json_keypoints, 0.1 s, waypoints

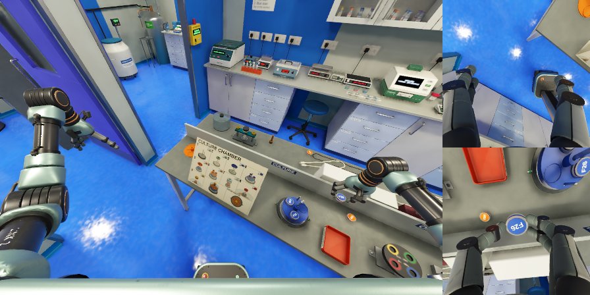R 407 -540 171, 0 0 -100, 59 80 0, 31, tips 0 -25 145, 12 23 147, -12 24 146. L 563 533 336, 9 3 -100, 0 -100 -3, 126, tips 0 75 145, 12 -74 147, -12 -74 147. Base. Head 0 48. Camera 133 0 808, 67 0 -75, 0 -100 0
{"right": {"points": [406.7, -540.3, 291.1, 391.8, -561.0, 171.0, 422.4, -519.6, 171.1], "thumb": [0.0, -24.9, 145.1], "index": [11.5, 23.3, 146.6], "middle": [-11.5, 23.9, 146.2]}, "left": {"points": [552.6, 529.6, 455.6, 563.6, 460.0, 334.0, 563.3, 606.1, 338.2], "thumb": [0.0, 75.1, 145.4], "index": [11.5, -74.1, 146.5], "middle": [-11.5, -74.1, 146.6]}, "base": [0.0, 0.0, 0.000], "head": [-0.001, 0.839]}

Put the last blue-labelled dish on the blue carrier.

{"right": {"points": [405.3, -510.3, 295.0, 390.5, -521.6, 175.0, 420.6, -499.3, 175.0], "thumb": [0.0, -16.4, 142.6], "index": [11.5, 16.3, 144.6], "middle": [-11.5, 18.2, 144.6]}, "left": {"points": [551.6, 529.9, 455.1, 562.9, 460.6, 333.5, 563.6, 606.6, 338.1], "middle": [-11.5, -74.1, 146.5]}, "base": [0.7, 0.2, 0.000], "head": [0.002, 0.839]}
